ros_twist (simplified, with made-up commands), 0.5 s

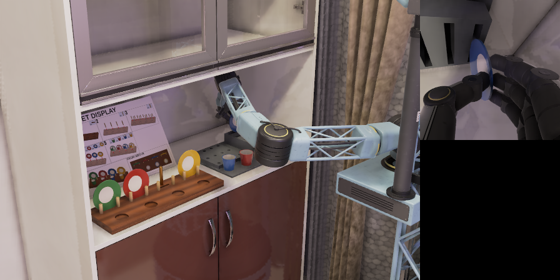R 811 146 144, 46 -53 -71, 89 31 34, 0, tips 0 -10 175, 30 7 177, 0 11 178, -30 8 177. Camera -949 1700 970, 72 -58 -37, -63 -77 -1

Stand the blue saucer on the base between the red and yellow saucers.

twist: {linear: {x: -0.079, y: 0.128, z: 0.028}, angular: {x: 0.00, y: -0.01, z: 0.00}}
gripper: {position: 0.000}
thumb: {thumb_x: 0.000, thumb_y: 0.000, thumb_z: 0.000}
index: {index_x: 0.000, index_y: 0.000, index_z: 0.000}
middle: {middle_x: 0.000, middle_y: 0.000, middle_z: 0.000}
ring: {ring_x: 0.000, ring_y: 0.000, ring_z: 0.000}
